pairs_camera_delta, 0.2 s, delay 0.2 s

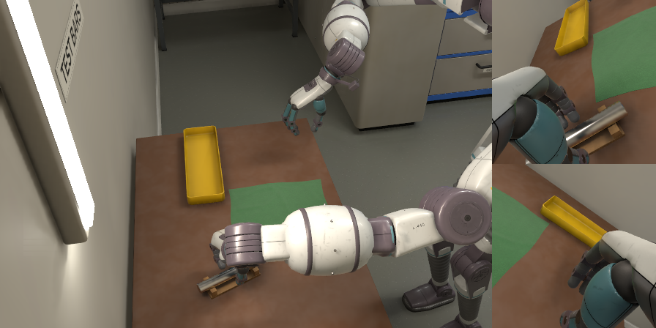R 182 -112 1609, 4 76 65, -99 11 -8, 36, tips 21 30 153, 30 86 154, 6 86 154. L -32 261 1286, 4 76 65, 49 56 -67, 43, tips 22 -26 153, 30 -90 155, 6 -90 154. Base. Camera 1897, -4 -76 -65

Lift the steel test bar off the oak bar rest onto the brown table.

R: position x=+0 y=+0 z=+0 grip=-1 thumb thumb_x=+0 thumb_y=+0 thumb_z=+0 index index_x=+0 index_y=+0 index_z=+0 middle middle_x=+0 middle_y=+1 middle_z=+0 | L: position x=+1 y=+13 z=+11 rotation rx=-0.1 ry=-0.1 rz=+0.1 grip=+1 thumb thumb_x=+0 thumb_y=+0 thumb_z=+0 index index_x=+0 index_y=+0 index_z=+0 middle middle_x=+0 middle_y=+1 middle_z=+0 | base forward=+0 left=+0 turn_left=+0.0
